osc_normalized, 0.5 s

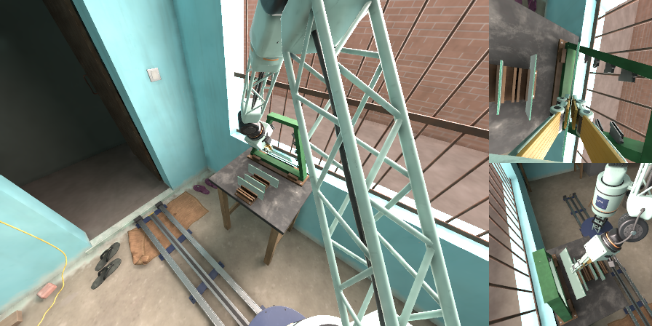R 857 205 248, 53 -31 -79, 68 -40 62, 4. Base. Camera 62 224 848, 73 12 -68, 17 -99 0

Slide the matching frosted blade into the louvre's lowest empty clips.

[0.250, -0.146, -0.034, -0.074, -0.121, 0.001, 1.00, 0.000, 0.000, 0.000]
